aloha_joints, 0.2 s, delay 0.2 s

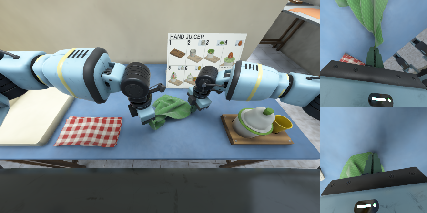R joints 113 37 -101 99 -96 77 -49, 512 -175 25, 0 0 -100, -93 -37 0, 2. L joints 122 25 -99 116 91 -82 27, 405 60 103, 0 -1 -100, -90 -44 0, 2. Torso joints 400. Base. Head 0 54. Camera 189 0 494, 59 0 -81, 0 -100 0
[2.131, 0.436, -1.721, 2.028, 1.586, -1.429, 0.469, 0.01, 1.969, 0.641, -1.756, 1.720, -1.673, 1.351, -0.852, 0.02, 0.400, 0.000, 0.000, 0.000, 0.001, 0.942]

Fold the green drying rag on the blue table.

[2.139, 0.441, -1.713, 2.031, 1.597, -1.437, 0.454, 0.00, 1.981, 0.644, -1.749, 1.732, -1.663, 1.366, -0.837, 0.00, 0.400, 0.000, 0.000, 0.000, -0.001, 0.941]
